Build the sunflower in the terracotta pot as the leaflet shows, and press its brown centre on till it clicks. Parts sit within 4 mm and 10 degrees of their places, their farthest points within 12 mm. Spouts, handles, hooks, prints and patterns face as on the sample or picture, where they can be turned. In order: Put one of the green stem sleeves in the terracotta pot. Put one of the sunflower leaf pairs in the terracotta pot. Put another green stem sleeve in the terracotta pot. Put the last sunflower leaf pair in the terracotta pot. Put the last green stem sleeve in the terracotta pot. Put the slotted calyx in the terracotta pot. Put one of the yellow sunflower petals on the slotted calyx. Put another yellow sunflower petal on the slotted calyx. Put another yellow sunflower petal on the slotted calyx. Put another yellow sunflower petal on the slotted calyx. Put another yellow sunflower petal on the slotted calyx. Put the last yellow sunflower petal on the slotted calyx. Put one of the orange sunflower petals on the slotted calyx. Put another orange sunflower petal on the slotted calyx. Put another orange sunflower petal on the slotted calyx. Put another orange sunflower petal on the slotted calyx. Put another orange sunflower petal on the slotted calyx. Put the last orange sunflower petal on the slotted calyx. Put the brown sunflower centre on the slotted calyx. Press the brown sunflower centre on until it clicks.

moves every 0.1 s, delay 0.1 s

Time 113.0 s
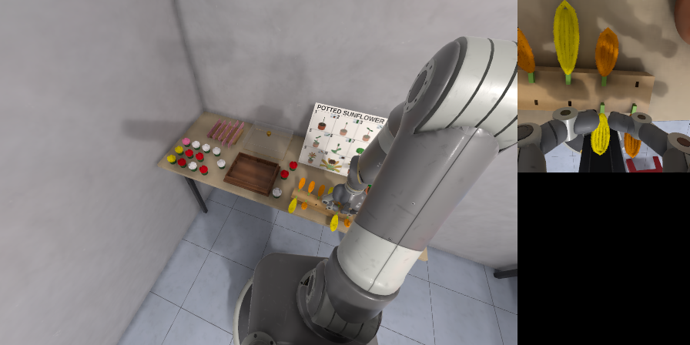C554 R583689343504600498591496459009t500483658i530624657m500515660r470625657e559532305

R500509500
R500504500
R500501500
hold
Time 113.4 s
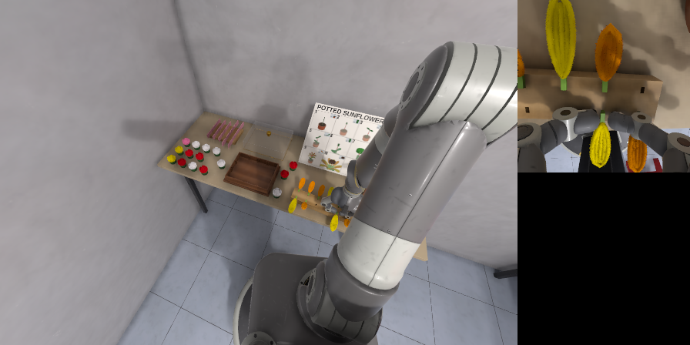C554 R584693343504600498591496459009t500483658i530624657m500515660r470625657e561534309

hold
Rt500505500m500495500
R500500500
Rt500505500m500495500
Rt500504500m500495500
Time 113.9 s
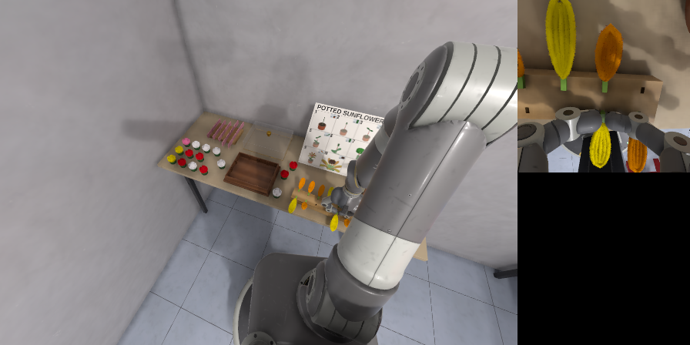C554 R584693343504600498591496459001t500486658i530624657m500511660r470625657e561534309

R500501500t500504500
Rt500500499m500498499r500499501
Rt500501498i500497503m500497498r500494505
R500502500i500495504r500493506
